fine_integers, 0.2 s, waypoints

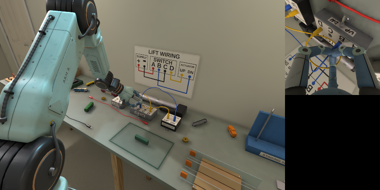R 553 95 932, 56 -49 -67, 35 87 -35, 0, tips 0 -9 134, 4 3 130, -8 6 134. Base. Camera -55 -287 1391, 74 45 -49, 53 -85 2
55325,9548,93160,2845,23662,-6016,30,0,-902,13350,414,304,13035,-848,584,13377,0,0,0

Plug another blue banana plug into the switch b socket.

55311,9555,92399,2835,23688,-6035,316,0,602,12148,-975,-591,11737,1061,-608,11574,-8,-5,0
